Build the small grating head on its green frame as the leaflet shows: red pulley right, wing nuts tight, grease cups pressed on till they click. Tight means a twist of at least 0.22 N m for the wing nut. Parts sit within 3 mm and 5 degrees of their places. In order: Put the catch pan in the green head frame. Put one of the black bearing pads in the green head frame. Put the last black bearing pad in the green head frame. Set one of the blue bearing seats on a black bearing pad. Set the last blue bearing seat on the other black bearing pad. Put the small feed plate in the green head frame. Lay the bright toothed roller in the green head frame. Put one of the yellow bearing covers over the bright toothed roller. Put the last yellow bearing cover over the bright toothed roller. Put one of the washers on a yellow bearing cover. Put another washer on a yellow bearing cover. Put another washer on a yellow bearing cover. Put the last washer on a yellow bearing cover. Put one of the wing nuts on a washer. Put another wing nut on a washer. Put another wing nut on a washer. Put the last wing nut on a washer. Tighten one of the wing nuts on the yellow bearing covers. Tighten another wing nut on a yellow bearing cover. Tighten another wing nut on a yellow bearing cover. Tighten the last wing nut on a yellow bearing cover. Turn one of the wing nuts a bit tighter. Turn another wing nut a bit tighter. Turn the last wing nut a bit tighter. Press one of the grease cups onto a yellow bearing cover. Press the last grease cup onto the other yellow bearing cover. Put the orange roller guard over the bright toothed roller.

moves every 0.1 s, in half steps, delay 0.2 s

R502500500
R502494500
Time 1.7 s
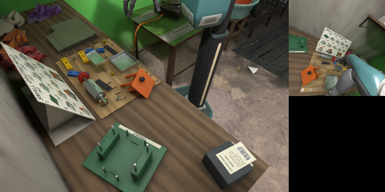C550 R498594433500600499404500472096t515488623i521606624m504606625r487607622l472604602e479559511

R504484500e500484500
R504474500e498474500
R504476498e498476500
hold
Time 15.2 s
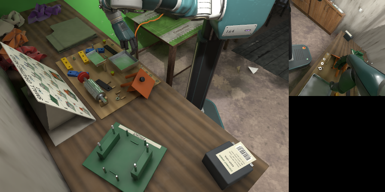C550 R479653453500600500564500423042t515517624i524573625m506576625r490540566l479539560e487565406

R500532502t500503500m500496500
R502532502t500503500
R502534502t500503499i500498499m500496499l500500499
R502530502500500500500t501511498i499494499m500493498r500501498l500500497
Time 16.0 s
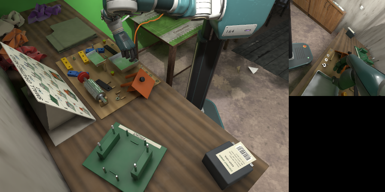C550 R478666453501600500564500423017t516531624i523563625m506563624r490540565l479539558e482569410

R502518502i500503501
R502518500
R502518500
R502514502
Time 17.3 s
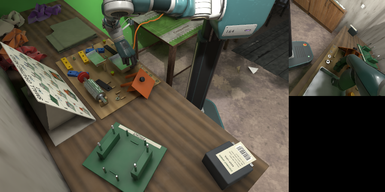C550 R478677453501600500564500423024t515527624i523566625m507566625r490540566l478539559e479574415

hold
hold
hold
Rt500503500i500497500m500497500
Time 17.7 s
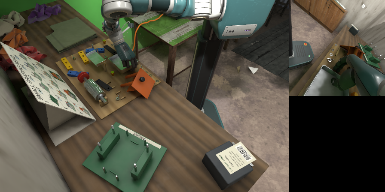C550 R478681453501600500564500423024t515527624i523566625m507566625r490540566l478539559e477575417

Rt500505500i500495500m500495500
Ri500495500
Rt500504500i500495500m500495500
Rt500504500i500495500m500495500
Rt500504500i500495500m500495500
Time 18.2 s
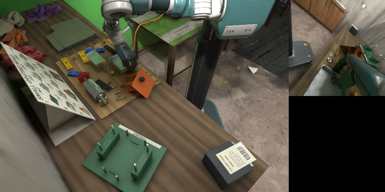C550 R478681453501600500564500423016t515531624i524562626m507562625r490540566l478539559e477575416

Rt500504500i500494500m500495500
Rt500504500i500494500m500495500
Rt500504500i500494500m500495500
Rt500504500i500499499m500495500
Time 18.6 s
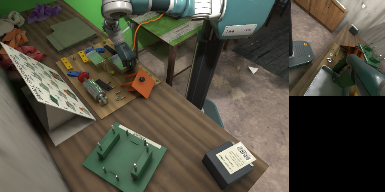C550 R478681453501600500564500423006t515535624i524556626m507557625r490540566l478539559e477575416

Rt500501500i500497499m499499500
Rt501509497i499494498m499497498r500500499l501500499
Rt502517493i498490496m499493495r500500497l501500497
Rt503521491i497488495m499490494
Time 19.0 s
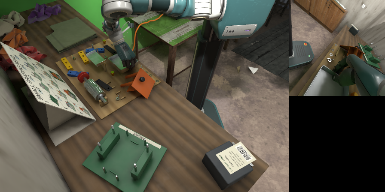C550 R478681453501600500564500423001t515537625i524553626m507553626r490540566l478539559e478575416

Ri496489495m499491495r500500497
R502496500t502521492i496489496m499491496r500500497l501500498
R502478500l501501498
R502458500i497488495r500500497l500500498
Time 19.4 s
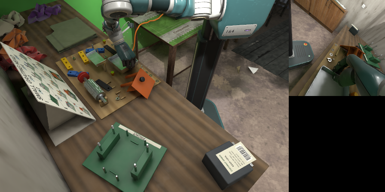C550 R478681453501600500564500423000t515539624i525551625m506552625r490540563l479540556e477575416

R502438498502496502500t503521491r500500497l500500498
R504420498502488502500
R504396492502478502500i497490496r500501497l500501498
R504378486502470502500
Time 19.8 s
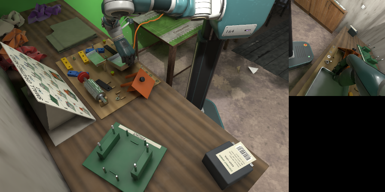C550 R478673453500600501565501424000t514538624i524550625m506552625r490540560l479540554e480572412

R503370476504464504500
R507374464504460504500r500501499l500501499e580456434
R509384444504458504500
R510396426502456504500
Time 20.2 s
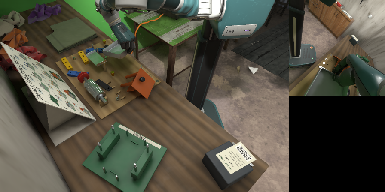C550 R478648450497600503579504439000t514538624i523550626m506552625r490541557l478541552e493561400

R512412408502452504500r499501499e613440461
R511428394502450506500e615448471
R511446386500450508500e607474469
R513462380500450506500e596476484
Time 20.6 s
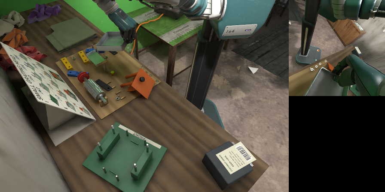C550 R480626434493600503595508468000t514538624i523550626m506552625r490542556l478542551e516550388

R513474376500450506500e582480492
R513482376498448508500e570496486
R513492376498448508500e552496493
R513500374496450506500e536496499
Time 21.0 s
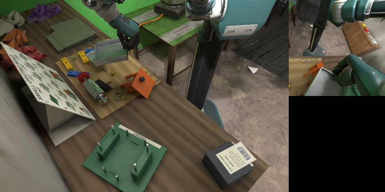C550 R482616408487599501599513506000t514538624i523550626m506552625r490542556l478542551e539544383

R513506376494450506500e526510491
R511512376494452506500e512510492
R511524376494452506500e500516488
R511536382494454506500e493532476
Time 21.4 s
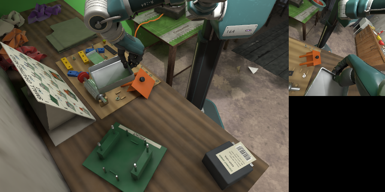C550 R484616380483598494589518542000t514538624i523550626m506552625r490542556l478542551e549545381

R509558394494458506500
R508578408494460504500
R504600434494464504500
R501614460494468502500
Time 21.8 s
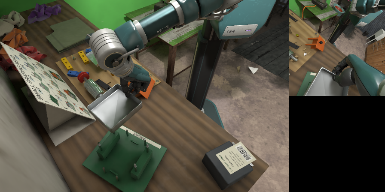C550 R487624353483597485569523569000t514538624i523550626m506552625r490542556l478542551e549551377

R500608484494476502500
R500594498496486502500
R500578506498494502500
R500564506
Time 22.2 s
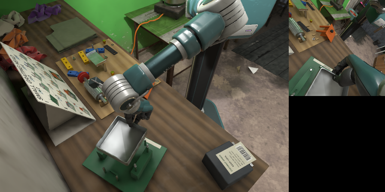C550 R487647341486597479550526582000t514538624i523550626m506552625r490542556l478542551e548565370

R500536504
R502510502498500500500
hold
R502496504
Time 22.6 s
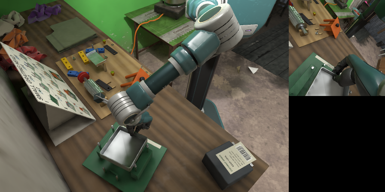C550 R487661342486596478548526584000t514538624i523551626m506552625r490542556l478542551e548572367

hold
hold
hold
R500496502
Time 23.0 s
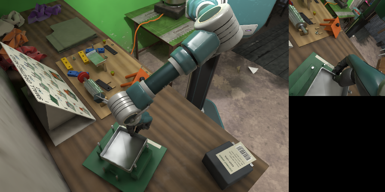C550 R487661342486596477548527584000t514538624i523550626m506552625r490542556l478542551e547572367

hold
hold
hold
R502500502500502500500
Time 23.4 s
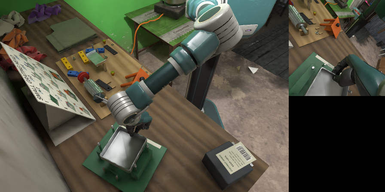C550 R487661342486596477548527584000t514538624i523550626m506552625r490542556l478542551e547572367

R500504502502504500500
R498508504502506500500
R498510504502508500500
R498510504502508500500
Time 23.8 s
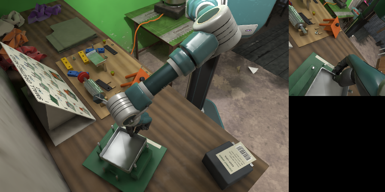C550 R487661342486597479550526583000t514538624i523550626m506552625r490542556l478542551e547573367

R500508502502506500500
R502508502
R502510502
R502508502
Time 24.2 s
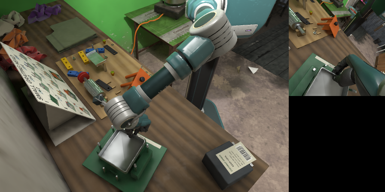C550 R486664342485597481554524581000t514538624i523550626m506552625r490542556l478542551e545576367

R502506502
R502504502
R502504502
R502504502
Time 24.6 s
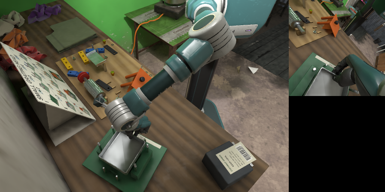C550 R486666342485597481554524581000t514538624i523550626m506552625r490542556l478542551e544577366

R502504502
R500504502
R500506504
R502508504
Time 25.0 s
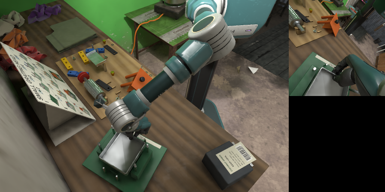C550 R486668342485597481554524581000t514538624i523550626m506552625r490542556l478542551e544578366

R502510504
R502510502
R502508502
R502508502t503523490m500493496r500501500
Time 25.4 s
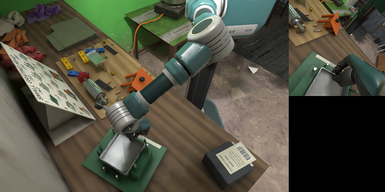C550 R486670342485597481554524581000t514538624i523550626m506552625r490542556l478542551e544579366

R502508504
R502510504
R502510504
R502510502
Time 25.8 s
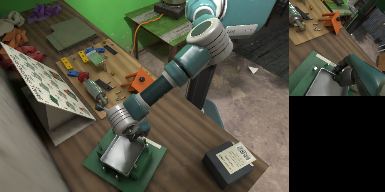C550 R486672342485597481554524581000t514538624i523550626m507552625r490543556l478542551e544581366

R502508502
R502508502
R502508502
R502510502
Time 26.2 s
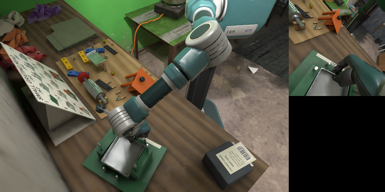C550 R486675342485597481554524581000t514538624i523551626m507552625r490543556l478542551e543582365

R502510502
R502508502
R502506502
R502504502
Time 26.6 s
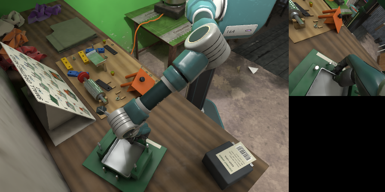C550 R486677342485597481554524581000t514538624i523551626m507552625r490543556l478542551e543584365

R502502502
R502502502
R502502504
R502502504
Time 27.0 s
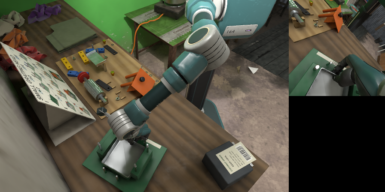C550 R486679342485597481554524581000t514538624i523551626m507552625r490543556l478542551e542585365

R502504502
hold
R500498502
hold
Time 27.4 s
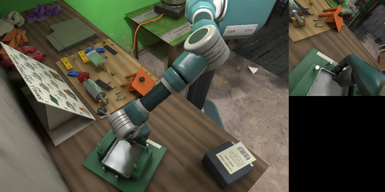C550 R486679342485597481554524581000t514538624i523550625m507552625r490543556l478542551e542586365

hold
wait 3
R502498504
R504496504500502500500
R504496502
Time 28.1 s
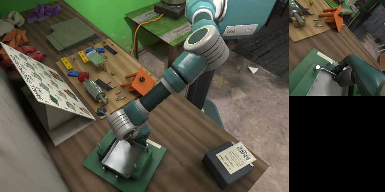C550 R486679342485597481554524581000t514538624i523550626m507552625r490543556l478542551e542586365

R504496502500502500500
R504498502t504524490i498491496m499493497
R502500502498502502500
hold
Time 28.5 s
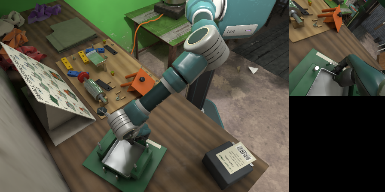C550 R486679342485597482555523580000t514538624i523550626m507552625r490543556l478542551e542585365

R502498502
R502498502500500500500
hold
hold
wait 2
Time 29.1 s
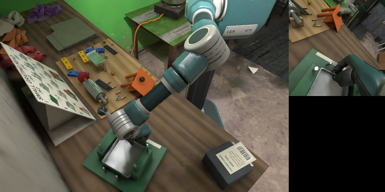C550 R486679342485597482556524580000t515538624i524550625m507552625r490543556l478542551e543585365

hold
R504500502
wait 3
Rt502513495i498495498m499495498
Rt500501500i500499500m500499500
Rt500499500i500501500m500501500
Rt500499500i500502500m500502500
Rt500499499i500504500m500503500
Rt500499499i500504500m500503500
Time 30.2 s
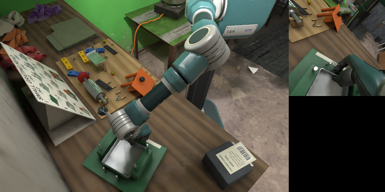C550 R486679342484597482556524580001t515536625i524550626m507552625r490543556l478542551e543585365

Rt500493499i501513500m500509500r500499502l500499502
Ri501515500m500510500r500500504l500499503
Rt501496500i500515500m500510500r500499504
Rt501500500i499505500m499508501r500497504l501499505
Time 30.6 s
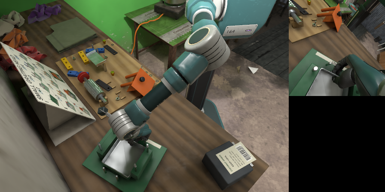C550 R486679342484597482555524580006t514534624i524554625m507556625r490543557l478541552e543585365

R500494502i499498501m499501501r500498504l501499504
R500486502m499498501r500498504l500500503
R502476502m500497500r500500502l500500502
R502464502r500500502
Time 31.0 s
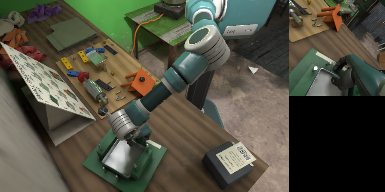C550 R486679342484597482556524580021t515530624i524566625m506566625r490540562l478540557e543585365

R502464504r500500502
R502478504
Rl501499501
hold
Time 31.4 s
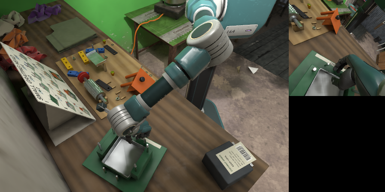C550 R486673342484597481555524580018t515530624i524563626m506563625r490540565l478540559e544581365

hold
Rt500500501i500501500m500499500r500501500
Rt499492502i499511502m499492494
Rt499477503i497526502m499482479
